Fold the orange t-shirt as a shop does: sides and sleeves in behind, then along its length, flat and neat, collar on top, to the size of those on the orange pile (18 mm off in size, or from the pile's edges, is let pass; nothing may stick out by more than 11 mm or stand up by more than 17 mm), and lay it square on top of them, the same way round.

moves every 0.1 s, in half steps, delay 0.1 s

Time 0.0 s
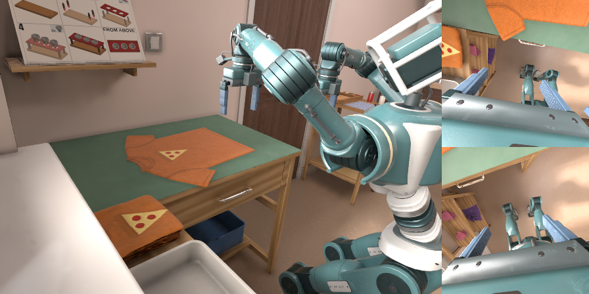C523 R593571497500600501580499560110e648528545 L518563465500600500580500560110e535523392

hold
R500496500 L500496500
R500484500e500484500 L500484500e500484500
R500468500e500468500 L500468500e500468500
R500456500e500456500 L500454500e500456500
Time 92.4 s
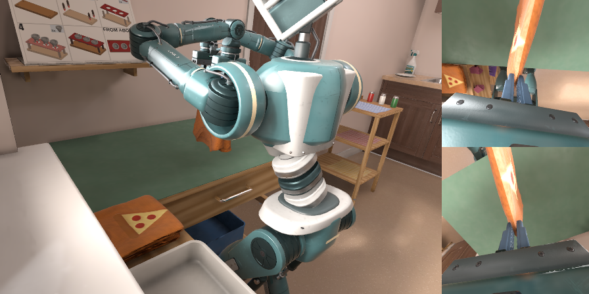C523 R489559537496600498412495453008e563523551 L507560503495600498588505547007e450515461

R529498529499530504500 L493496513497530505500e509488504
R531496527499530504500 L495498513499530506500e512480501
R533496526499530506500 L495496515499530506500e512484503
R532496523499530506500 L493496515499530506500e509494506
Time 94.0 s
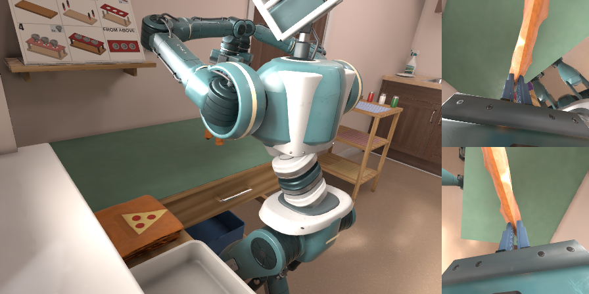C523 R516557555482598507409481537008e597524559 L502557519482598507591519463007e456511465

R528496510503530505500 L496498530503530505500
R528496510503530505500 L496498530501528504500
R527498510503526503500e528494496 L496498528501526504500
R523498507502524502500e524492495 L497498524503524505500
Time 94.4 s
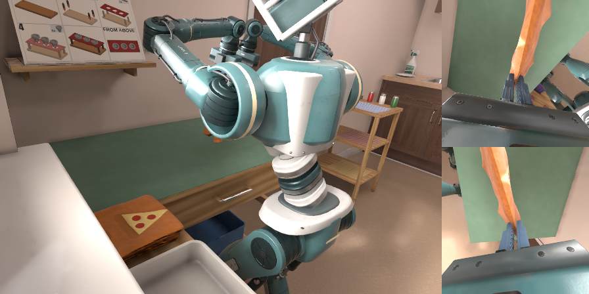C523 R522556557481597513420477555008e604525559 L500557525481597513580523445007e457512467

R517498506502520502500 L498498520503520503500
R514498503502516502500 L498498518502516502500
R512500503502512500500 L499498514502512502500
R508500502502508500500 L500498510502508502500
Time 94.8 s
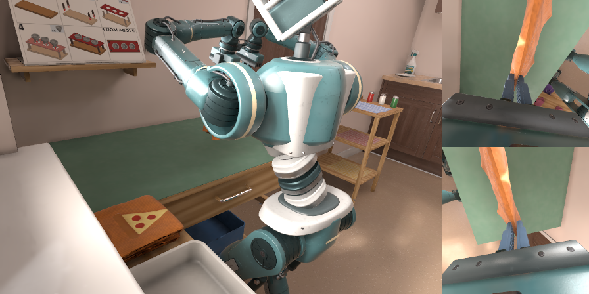C523 R526556558481597517429475566008e608524558 L500556530481597517571526434007e458513468

R504500501500504500500 L501498504500504500500
hold
hold
hold
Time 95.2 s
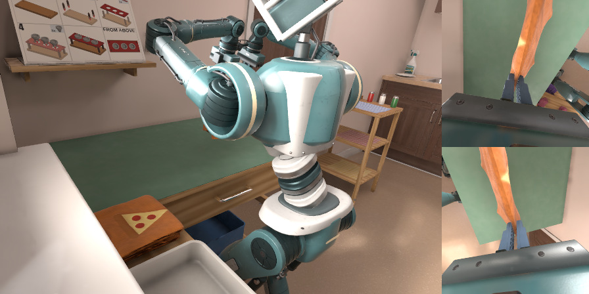C523 R528556559482597518431474568008e609524558 L500556531481596518568526432007e458513468

hold
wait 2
L500500498
hold
hold
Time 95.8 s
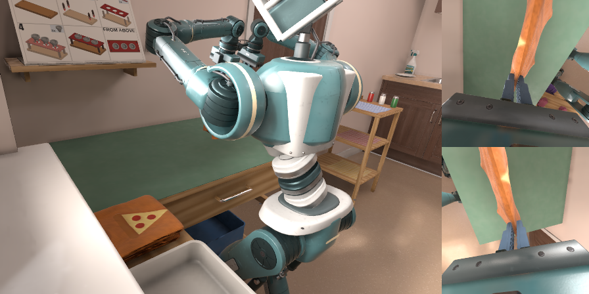C523 R527556559482597518431475568008e609524558 L500556531481597518568526432007e458513468

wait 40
B499496500
B499490500
B499483500
R502500502500502502500 B499477499
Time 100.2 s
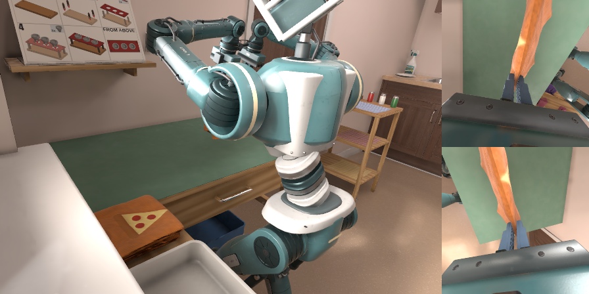C523 R529556559482597518431475568008e610524559 L501556532481597518569526432007e460513469

B499472499
L500500500 B499469499
B499466499
B499465499
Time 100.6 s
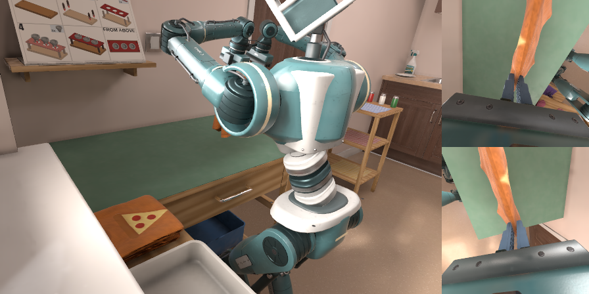C523 R538556566481597518432474569008e619524565 L511556538481596518568526432007e469513476

B499465499
B498466499
B498469500
B499473500
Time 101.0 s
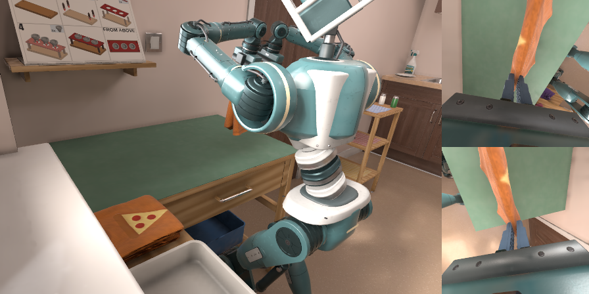C523 R551556575481597518432474569008e632524573 L523556547481597518568526432007e481513485

B500478500
B500484499
B499491499
B499497501
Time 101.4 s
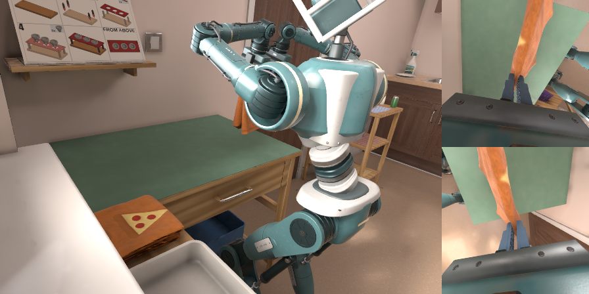C523 R559556581481597518432474569008e640524579 L531556553481597518568526432007e489513490

B500500508
B500500519
B500500531
B500500542
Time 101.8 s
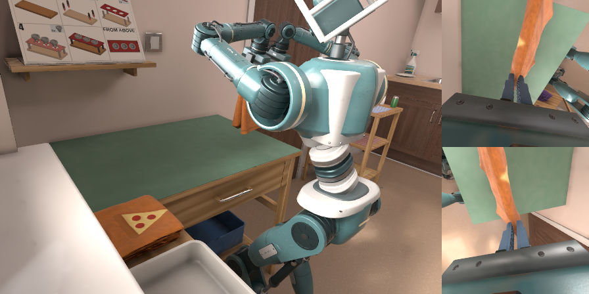C523 R557556580481597518431474567008e638524580 L530556552481597518570526433007e489513488

B500500552
B500500561
B500499568
B500499573
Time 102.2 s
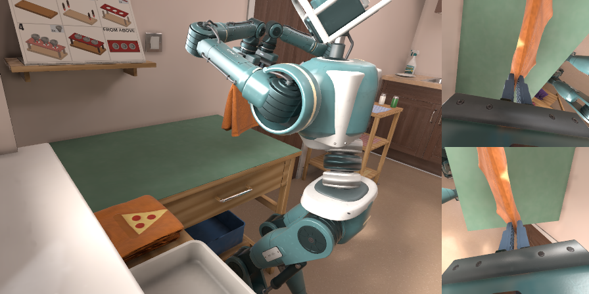C523 R540556574479597515422474557008e620524586 L517556542479597515579526444007e486513473

B500500578
B500500580
B500500580
B500500578
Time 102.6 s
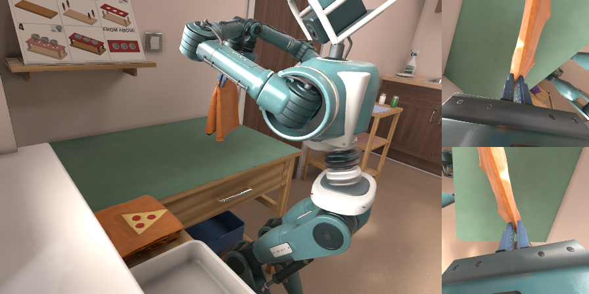C523 R516556560476597509411474538008e591524590 L501556524476597510589526463007e486513450

B500500575
R500500500502498500500 B500500570
B500500563
B500500554
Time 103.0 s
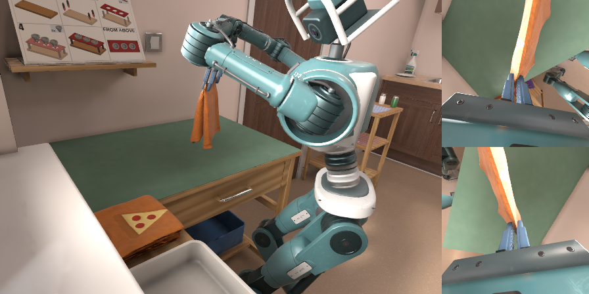C523 R495556541475597504405474517008e562524587 L489556503474597504595526484007e491513427

B500500544
B500500533
B500500522
B500500511
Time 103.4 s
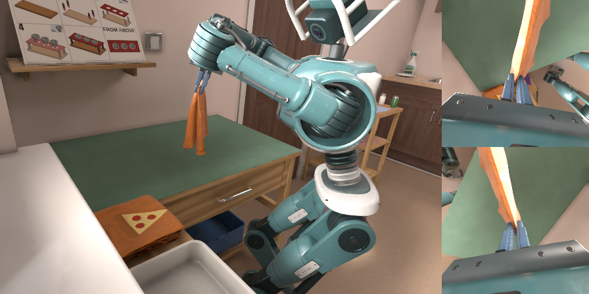C523 R485556527474597501403474503008e545524582 L484556488474597501596526497007e497513414

hold
B500500501
B500500503
B500500506
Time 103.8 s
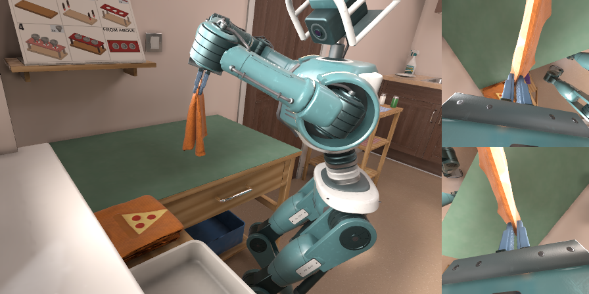C523 R484556525474597500403474502008e543524581 L484556486474597500596526499007e498513412

B500500508
B500500509
B500500510
B500500512
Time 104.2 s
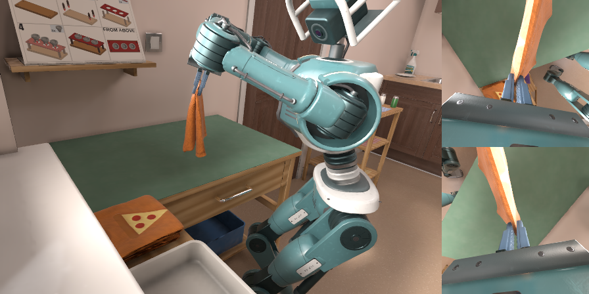C523 R483556523474597500403474500008e541524580 L483556484474596500596526501007e499513410

B500500513
B500500514
B500500515
B500500516
